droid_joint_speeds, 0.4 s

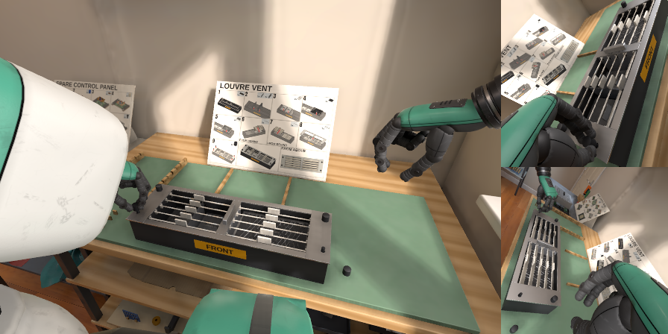R joints 104 92 -61 95 129 -88 -44, 428 -402 263, 11 15 -98, 53 83 19, 20, tips 14 29 125, 24 64 125, 6 64 125, -9 40 66, -21 39 59. L joints 96 70 -75 131 81 -57 15, 455 118 111, 11 -4 -99, -66 75 -10, 7, tips 15 -35 124, 24 -56 125, 6 -57 125, -11 -43 56, -22 -42 51. Torso joints 179. Base. Camera 24 -216 499, 84 12 -52, 14 -99 -1

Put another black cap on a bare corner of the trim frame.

[0.00, 0.00, 0.00, 0.00, 0.00, 0.00, 0.00, 0.79, 0.000, 0.000, 0.000, 0.000, 0.000, 0.000, 0.000, 0.000, 0.000, 0.000, 0.000, 0.000, 0.000, 0.000, 0.000, -0.04, 0.00, -0.02, 0.01, -0.05, 0.04, 0.00, 1.00, 0.000, 0.000, 0.000, 0.000, 0.000, 0.000, 0.000, 0.000, 0.000, 0.000, 0.000, 0.000, 0.000, 0.000, 0.000, 0.000, 0.000, 0.000, 0.000]
